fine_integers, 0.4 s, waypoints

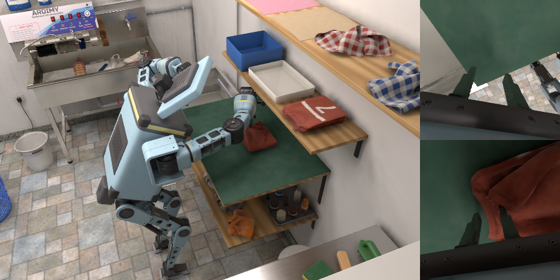R 594 77 916, 9 4 -99, -8 -100 -5, 34. L 317 332 982, 1 0 -100, -64 -77 -1, 50. Base. Camera -57 -1349 2092, 22 74 -64, 95 -32 -5
59396,7729,91599,-30942,1215,-1419,3387,31687,33247,98155,-29473,10748,-125,5024,0,0,0

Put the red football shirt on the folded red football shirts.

59304,9146,92502,-30171,1064,-2727,3977,31691,33243,98154,-29472,10749,-124,5024,8,10,0
